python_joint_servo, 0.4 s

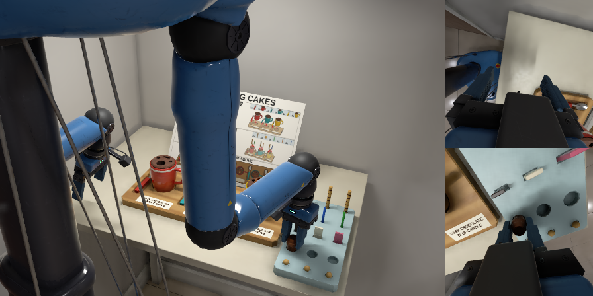R joints 7 -4 96 0 -92 -5, 407 -256 53, 0 0 -100, -5 -100 0, 30. L joints 6 -33 124 -16 -94 97, 217 293 102, -7 27 -96, 97 24 0, 94. Torso joints 845. Base. Camera -432 -582 843, 72 47 -51, 56 -83 3
right.servo_j([0.124, -0.070, 1.669, 0.002, -1.599, -0.079])
right.gripper.move(0.030)
left.servo_j([0.112, -0.574, 2.173, -0.283, -1.637, 1.692])
left.gripper.move(0.094)
torso.move(0.845)
base.move(0.000, 0.000, 0.000)

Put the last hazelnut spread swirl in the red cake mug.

right.servo_j([-0.001, -0.086, 1.789, 0.002, -1.706, 0.047])
right.gripper.move(0.027)
left.servo_j([0.114, -0.573, 2.172, -0.283, -1.636, 1.691])
